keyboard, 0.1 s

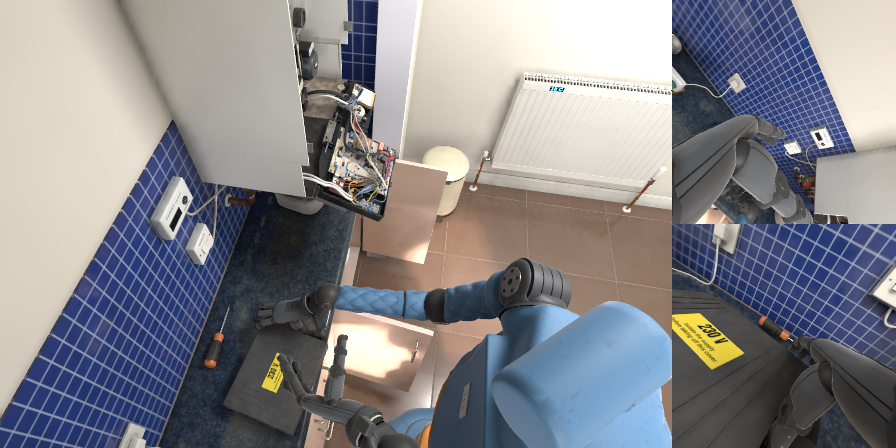R -204 1275 459, -21 97 -15, -98 -19 11, 96, tips 17 -34 108, 31 127 109, 6 128 110, -20 128 107. L -68 783 241, -18 1 98, 88 -44 17, 96, tips 17 13 122, 29 -106 123, 6 -107 125, -18 -107 121. Camera 1302, -3 84 55, 100 4 0

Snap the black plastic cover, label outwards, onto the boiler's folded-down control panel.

R> f1
